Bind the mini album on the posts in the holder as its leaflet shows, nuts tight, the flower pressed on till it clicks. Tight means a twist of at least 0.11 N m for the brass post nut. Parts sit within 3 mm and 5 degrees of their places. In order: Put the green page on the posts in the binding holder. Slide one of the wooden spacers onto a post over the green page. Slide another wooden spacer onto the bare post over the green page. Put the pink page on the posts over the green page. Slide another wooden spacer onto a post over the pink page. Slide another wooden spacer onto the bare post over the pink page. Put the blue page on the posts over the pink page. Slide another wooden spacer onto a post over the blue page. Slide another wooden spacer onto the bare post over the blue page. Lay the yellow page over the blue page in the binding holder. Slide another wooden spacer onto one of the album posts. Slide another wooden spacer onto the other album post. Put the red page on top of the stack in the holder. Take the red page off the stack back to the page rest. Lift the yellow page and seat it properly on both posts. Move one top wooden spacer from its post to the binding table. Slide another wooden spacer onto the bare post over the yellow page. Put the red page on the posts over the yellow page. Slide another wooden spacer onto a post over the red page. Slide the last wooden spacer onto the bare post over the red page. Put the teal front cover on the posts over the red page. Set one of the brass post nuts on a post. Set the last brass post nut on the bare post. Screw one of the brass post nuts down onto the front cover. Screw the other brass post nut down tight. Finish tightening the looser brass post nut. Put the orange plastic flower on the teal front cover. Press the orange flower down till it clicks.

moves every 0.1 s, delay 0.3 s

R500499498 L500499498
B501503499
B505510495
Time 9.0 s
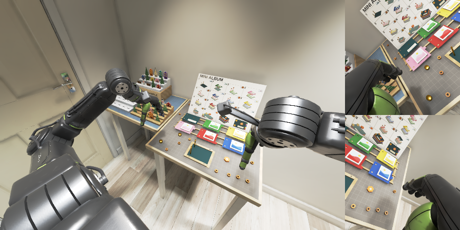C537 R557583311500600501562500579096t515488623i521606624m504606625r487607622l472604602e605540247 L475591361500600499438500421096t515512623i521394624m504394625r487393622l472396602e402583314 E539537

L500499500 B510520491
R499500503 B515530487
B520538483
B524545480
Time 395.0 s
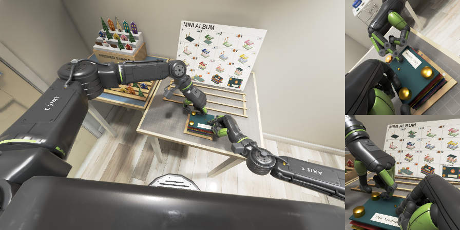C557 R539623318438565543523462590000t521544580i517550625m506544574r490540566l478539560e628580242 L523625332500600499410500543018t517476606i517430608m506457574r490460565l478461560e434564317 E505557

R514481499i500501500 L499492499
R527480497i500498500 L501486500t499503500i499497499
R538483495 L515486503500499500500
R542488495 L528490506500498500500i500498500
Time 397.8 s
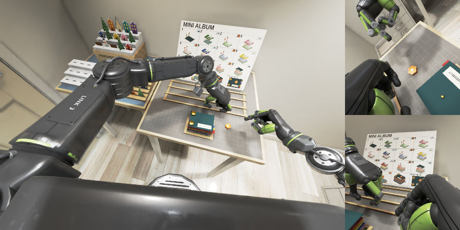C557 R574610316438566543523463590000t521544580i517548625m506544574r490540566l478539560e631558213 L547621334500600500407500537022t516479606i517427608m506457574r490460566l478461560e457563317 E505557

R507497498 L510500493500499500500
R510496498 L521501482500497500500
R512495498 L529506474501497500500
L526518475501498499500e522518491
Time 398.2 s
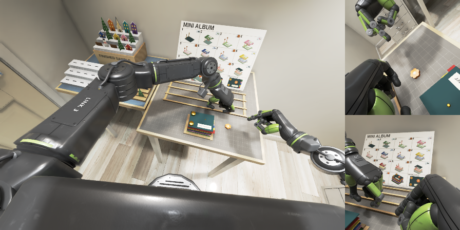C557 R577610315438566543523463590000t521544580i517548625m506544574r490540566l478539560e629561209 L550622333500600500407500537022t516479606i517427608m506457574r490460566l478461560e460564316 E505557

R501498499 L518527482500498499500e516526489
L507525492
L501517498
L498508500
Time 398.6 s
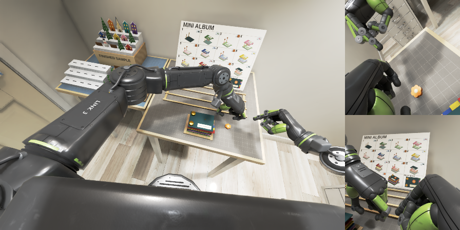C557 R581609315438566543523463590000t521544580i517548625m506544574r490540566l478539560e626566204 L561626324500600500406499533022t516479606i517427608m506457574r490460566l478461560e468568314 E505557

hold
hold
hold
L499499499
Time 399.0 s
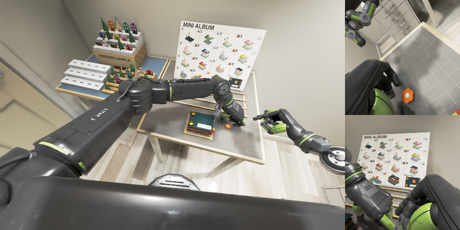C557 R581609315438566543523463590000t521544580i517548625m506544574r490540566l478539560e627566204 L564634322500600500405500532022t516479606i517427608m506457574r490460566l478461560e470574311 E505557

R498498500
hold
hold
L500500499
L501505500
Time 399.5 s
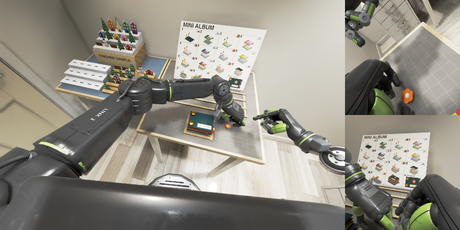C557 R581609315438566543523463590000t521544580i517548625m506544574r490540566l478539560e627566204 L564634322500600500405500532022t516479606i517427608m506457574r490460566l478461560e470574311 E505557

L503511501
L503513501
L501512500500499500500
L499507500
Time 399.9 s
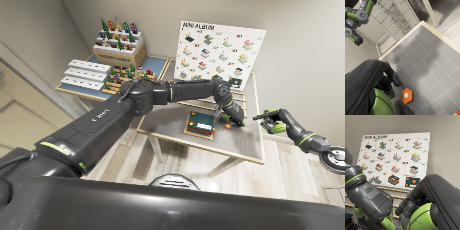C557 R581609315438566543523463590000t521544580i517548625m506544574r490540566l478539560e627566204 L564636322500600500405500532022t516479606i517427608m506457574r490460566l478461560e471575311 E505557

hold
hold
Lt501495500i500504500
hold
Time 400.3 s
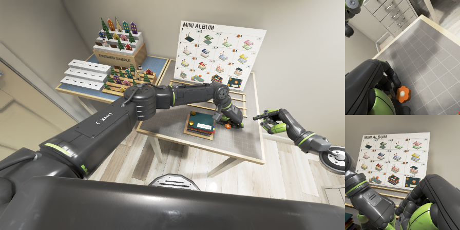C557 R581609315438566543523463590000t521544580i517548625m506544574r490540566l478539560e627566204 L565640323500600500405500531022t516479606i517427607m506457574r490460566l478461560e473578309 E505557

Li501504500
Li500504501
Lt500499500i500504501
Lt500498500i500504501
Lt500497500i500504500
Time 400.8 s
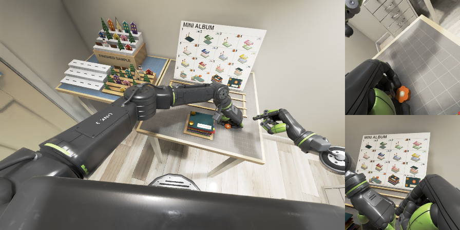C557 R581609315438566543523463590000t521544580i517548625m506544574r490540566l478539560e627566204 L565641323500600500405500531017t517475606i517431607m506457574r490460566l478461560e473578309 E505557

Lt500499500i500500501
Li500502499l501500499
Lt501497498i501504498m500500497r500500497l501500497
L498499499t501495498i501506498
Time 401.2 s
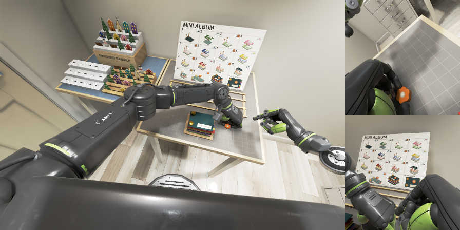C557 R581609315438566543523463590000t521544580i517548625m506544574r490540566l478539560e627566204 L565640323500600500405500531012t517473606i517435607m506457574r490460566l478461560e473578309 E505557

L499495499m500500497r500500497l501500497
L499490500t500497499i501504499m500500497r500500497l501500497
L499482500t499498500i500503500m500500497
L498477499501501500500m500500497r500499497l500499498
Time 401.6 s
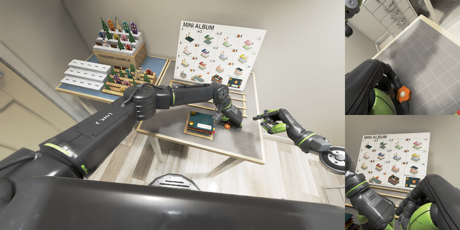C557 R581609315438566543523463590000t521544580i517548625m506544574r490540566l478539560e627566204 L565640323500600500405500531011t518472606i518435607m506457571r490460563l479461557e473578309 E505557

L491474500500504500500i500503499m500499498e492483508
L481473501500507500500t500499499e484485510
L472477501500511500500r500499500e480490510
L466482500500515500500r500499500
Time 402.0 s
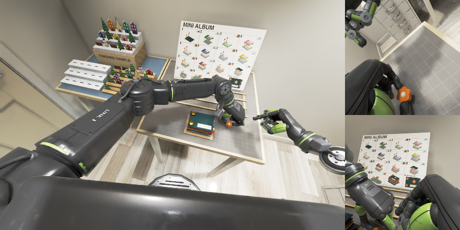C557 R581609315438566543523463590000t521544580i517548625m506544574r490540566l478539560e627566204 L564633323500600500405500533011t517472607i517435608m506457567r490460560l479460554e472574310 E505557

L463485501499517500500t501498498i501504498m500500499r500499499
L463486501499518500500t500497498m500500498r500499498l500499499
L468488500500517501500t500496498i501505498l500499498
L474491500500515501500i501506498m500499498r500499498
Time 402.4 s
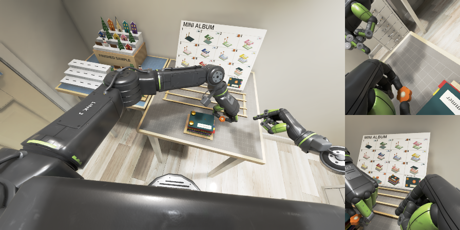C557 R581608315438566543523463590000t521544580i517548625m506544574r490540566l478539560e627566204 L554624323500600501412500547011t517472606i517435608m506456567r490459559l479460554e462569315 E505557

L480496500499510500500t500495498i501507497m500499498
L484499500r499499498l500500499
L490500500t500497499i501505498
L496499499500500501500t499499499i500503499m500500501r499500500
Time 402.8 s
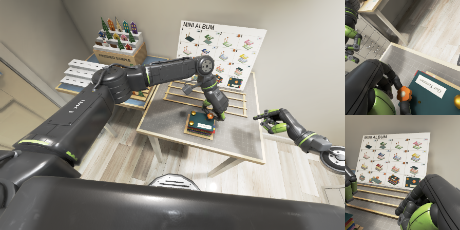C557 R581608315438566543523463590000t521544580i517548625m506544574r490540566l478539560e627566204 L539619324500600501427500569011t518472606i518435608m506455564r490458557l478459552e454568316 E505557

Lm500501502r500501502l501500501
L500499499l501501502
Lm500501502r500501502
hold
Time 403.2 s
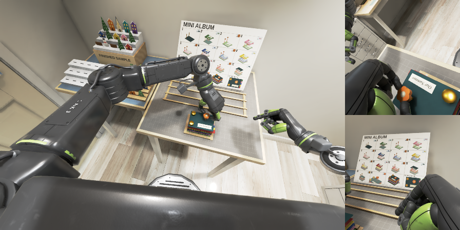C557 R581608315438566543523463590000t521544580i517548625m506544574r490540566l478539560e627566204 L536619324500600500428500570012t517472606i517435608m506455564r489457556l478459551e451569316 E505557

L499502500
L499506500500499500500
L500509499e501502499
L500509499500499500500e501502499
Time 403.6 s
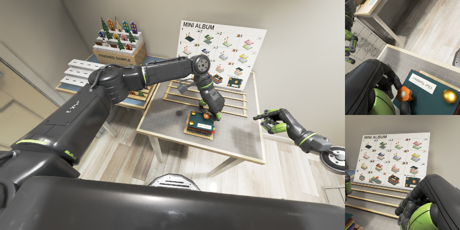C557 R581608315438566543523463590000t521544580i517548625m506544574r490540566l478539560e627566204 L536619324499600500428499570011t517472606i517435608m506456566r490459559l479460553e451569317 E505557

L500508500501499499500e501503499
L499506500
L499504499500499500500
L499503499
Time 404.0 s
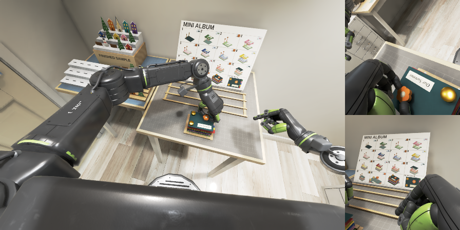C557 R581608315438566543523463590000t521544580i517548625m506544574r490540566l478539560e627566204 L536624324499600500427500569011t517472606i517435608m506456566r490459559l479460553e452570316 E505557

L499501499
L499501499
L499501499i500502500
Lt500500501i500500501
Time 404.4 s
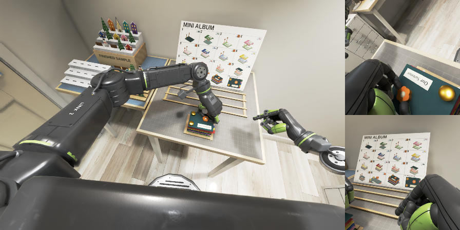C557 R581609315438566543523463590000t521544580i517548625m506544574r490540566l478539560e627566204 L536626324500600500427500568011t517472606i517435608m506456566r490459559l479460553e451571316 E505557

Lt500502500i500498500
Lt500505500i500496499
Lt499506500i499494500m500500502r500500502l500500502
Li499494500m500500505r500501504
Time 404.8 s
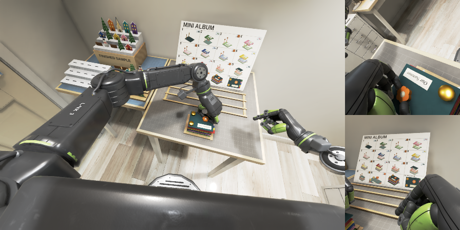C557 R581609315438566543523463590000t521544580i517548625m506544574r490540566l478539560e627566204 L536627324500600500427500568012t517472607i517435608m506456566r490459559l479460553e451572316 E505557

Li499495500m500500506r500501505
Li499496500m500500505r500501504l500500502
L499497499m500500503
L499493499t501499500r500500502l500500502
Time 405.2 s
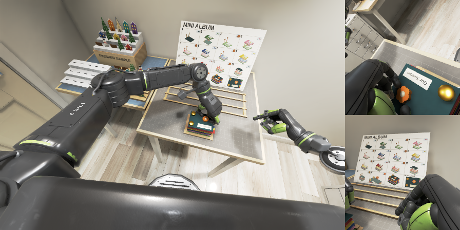C557 R581609315438566543523463590000t521544580i517548625m506544574r490540566l478539560e627566204 L536627324500600500427500568021t516478607i517429607m506456570r490459562l478460555e452572316 E505557

L499490500i500501501m500500501
L498488500i500502500l501500502
L498488499t501496500i501505500l501501502
L498490500t500496500i501505500
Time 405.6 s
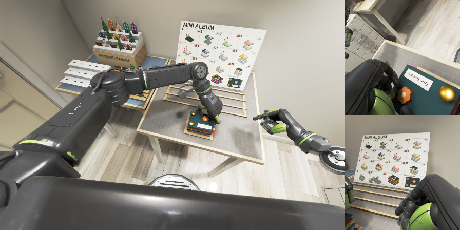C557 R581609315438566543523463590000t521544580i517548625m506544574r490540566l478539560e627566204 L536626324500600500427500568022t516478607i516426607m506456574r490460565l478460557e451571316 E505557

L498493500i501505500
Li500505500
L499498499t500499500i500505500
Lt500498500i500505500
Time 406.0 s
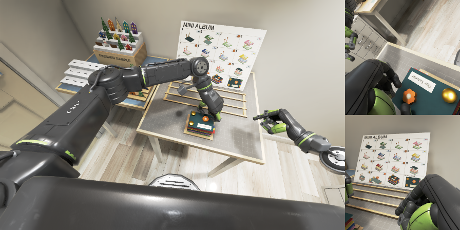C557 R581609315438566543523463590000t521544580i517548625m506544574r490540566l478539560e627566204 L536621324500600500427500568017t517475607i517430608m506456574r490460566l479461559e451569316 E505557

Lt501497500i501505500
Lt501496500i501505500
Lt500496500i500505500
Lt500497500i500505500
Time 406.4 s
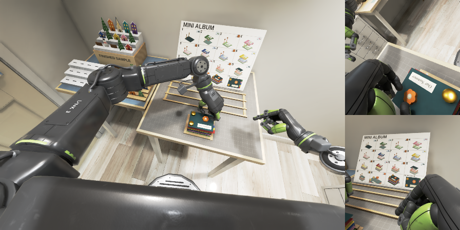C557 R581609315438566543523463590000t521544580i517548625m506544574r490540566l478539560e627566204 L536620324500600500427500568011t517473607i518436608m506456574r490460566l479461559e451569317 E505557

Lt500497500i501505500
Lt500497500i501505500
Lt500496499i501505499
Lt500496499
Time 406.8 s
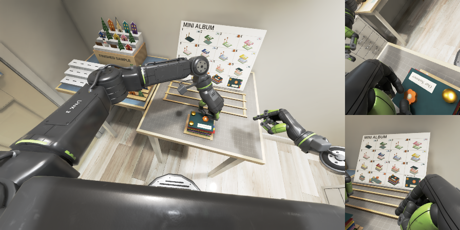C557 R581609315438566543523463590000t521544580i517548625m506544574r490540566l478539560e627566204 L536620324500600500427500568003t518468607i518443608m506456574r490460566l479461559e451569317 E505557

L499500499t500496500i500502500
L499504499t500497500
L498506499t500496500
L498507499t500495500
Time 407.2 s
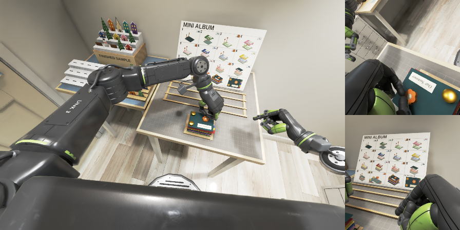C557 R581609315438566543523463590000t521544580i517548625m506544574r490540566l478539560e627566204 L536620324500600500427500568000t518463606i520448607m506456574r490460566l479461559e451569317 E505557

L499506500t500499499i500502499
L499505499t500498498i500504498m500500498r500500498l500500499
L499506499m500500497r500500497l500500497
L498508500m500500497
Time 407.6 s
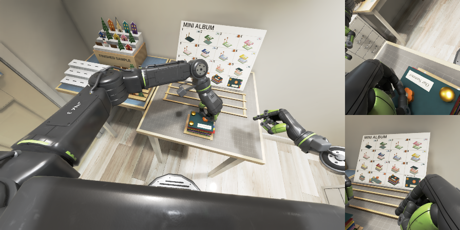C557 R581609315438566543523463590000t521544580i517548625m506544574r490540566l478539560e627566204 L536624324500600500427500568000t517460607i519448608m506456574r490460566l479461559e451570316 E505557

L498509500t501492496i501506497m500500497r500499498
L498511500t502486492i502512493m500500497r500499498l501499498
Lt503481489i504515490m500500497r500500497l501499498
Li503515491m500500497r500500497l501499498
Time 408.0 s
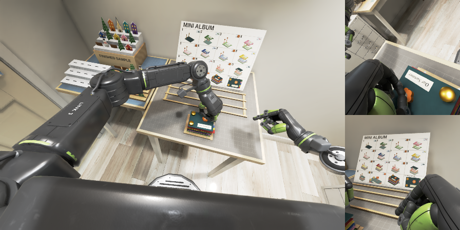C557 R581609316438566543523463590000t521544580i517548625m506544574r490540566l478539560e627566204 L536625324500600500427500568000t517461606i519450606m506456571r490460563l478461557e451571316 E505557

L497507500m500500497r500499497l500499498
L497500500m500500497r500499497l500500498
L497493500m500500497l500500498e499493502
L498488501i504516489m500499498r500499498l500499498e501490503
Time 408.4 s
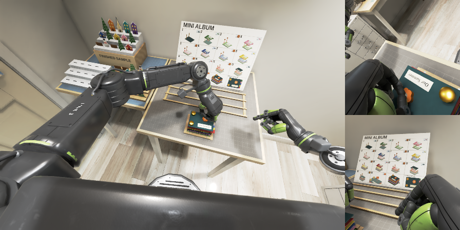C557 R581609316438566543523463590000t521544580i517548625m506544574r490540566l478539560e627567204 L536625324500600500427500568000t518460605i520450606m506456567r490459560l479459554e451572316 E505557

L499486500m500499498
Lr500499499
Li504516488r500499499
hold
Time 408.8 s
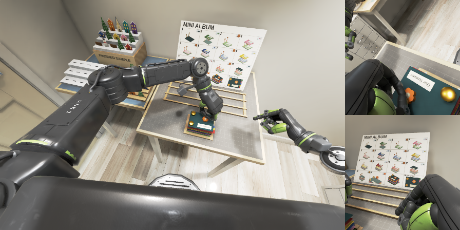C557 R581609315438566543523463590000t521544580i517548625m506544574r490540566l478539560e627566204 L536621324499600500427499568000t517459606i519450607m506456564r490458557l478459552e451569316 E505557

hold
L499493499t503484489i503514489
L497486499t501496496i501501496m500501503r500501502l500501501
L487480500t499512500i498483500m500501507r500502507l500501504
L477477501t499520500i497476501m500500508r500502506l501502505
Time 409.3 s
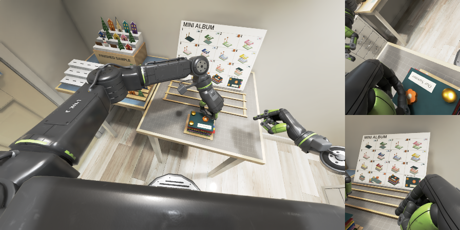C557 R581609315438566543523463590000t521544580i517548625m506544574r490540566l478539560e627566204 L536620324499600500427500568000t517459606i519450607m506455563r490457556l478458551e450568317 E505557

L471476502t499520502m500500506l500501503
L471477502t500512502i499489501m500500505r500500502l500500502
L477483501t500505500r500500502l500500502e480491500
L486489500i500499500r500500502e489492500
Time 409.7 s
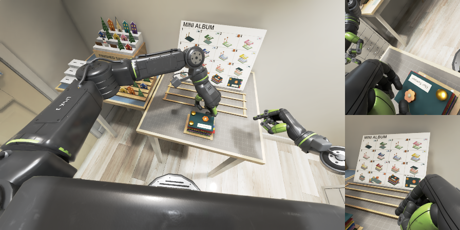C557 R581609315438566543523463590000t521544580i517548625m506544574r490540566l478539560e627566204 L531613325500600500427499568008t517469606i518435607m506456569r490459562l478460555e445565318 E505557

L494495500r500500502l500500502
R499499499 Li500501499r500500502
hold
Li499501500l501501501
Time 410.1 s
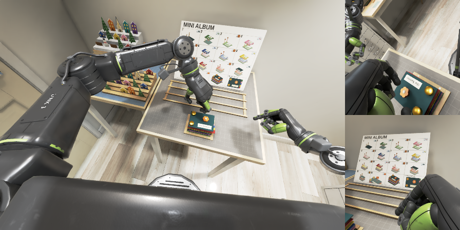C557 R581609315438566543523463590000t521544580i517548625m506544574r490540566l478539560e627567204 L521605325500600500427499568026t517481606i517425608m506456574r490459564l478460558e436561318 E505557

hold
hold
hold
hold
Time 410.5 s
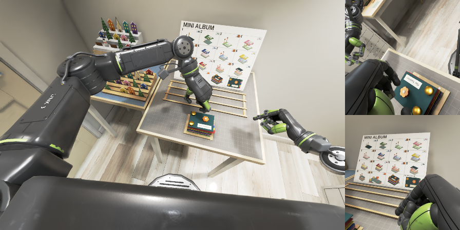C557 R581609315438566543523463590000t521544580i517548625m506544574r490540566l478539560e627566204 L521606325499600500427499568025t517481606i516426607m506456574r490459566l478461559e436561318 E505557

hold
hold
hold
hold
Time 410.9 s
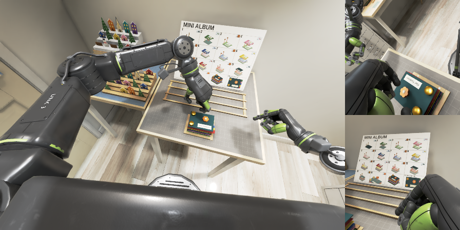C557 R581609315438566543523463590000t521544580i517548625m506544574r490540566l478539560e627566204 L521606325499600500427499568025t517481606i516426608m506456574r490460566l479461559e436561318 E505557

done
